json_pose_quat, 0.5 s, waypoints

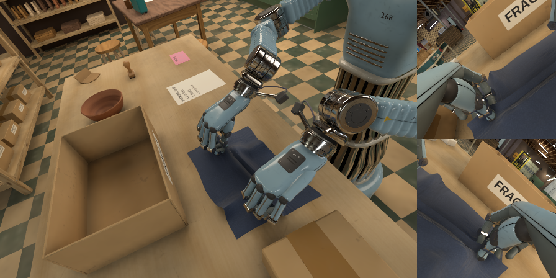R 720 106 17, 0 0 -100, 99 11 0, 0, tips 17 76 126, 26 90 127, 7 90 127, -11 90 122, -28 93 106. L 701 304 19, 0 0 -100, -99 -11 0, 0, tips 16 -78 127, 26 -92 128, 7 -93 128, -11 -90 122, -28 -93 106. Camera 828 496 481, -14 -68 -72, -91 38 -18
{"right": {"position": [0.720, 0.106, 0.017], "rotation": [0.001, 0.667, 0.745, 0.001], "gripper": 0.000, "thumb": [0.017, 0.076, 0.126], "index": [0.026, 0.090, 0.127], "middle": [0.007, 0.090, 0.127], "ring": [-0.011, 0.090, 0.122], "little": [-0.028, 0.093, 0.106]}, "left": {"position": [0.701, 0.304, 0.019], "rotation": [0.002, -0.746, 0.666, -0.001], "gripper": 0.000, "thumb": [0.016, -0.078, 0.127], "index": [0.026, -0.092, 0.128], "middle": [0.007, -0.093, 0.128], "ring": [-0.011, -0.090, 0.122], "little": [-0.028, -0.093, 0.106]}}

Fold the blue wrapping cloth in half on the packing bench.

{"right": {"position": [0.725, 0.106, 0.056], "rotation": [0.022, 0.667, 0.745, 0.024], "thumb": [0.017, 0.085, 0.123], "index": [0.024, 0.084, 0.125], "middle": [0.006, 0.087, 0.126], "ring": [-0.011, 0.091, 0.122]}, "left": {"position": [0.707, 0.304, 0.058], "rotation": [0.024, -0.746, 0.665, -0.022], "thumb": [0.017, -0.089, 0.123], "index": [0.024, -0.085, 0.126], "middle": [0.006, -0.088, 0.126], "ring": [-0.011, -0.091, 0.122], "little": [-0.028, -0.094, 0.106]}}
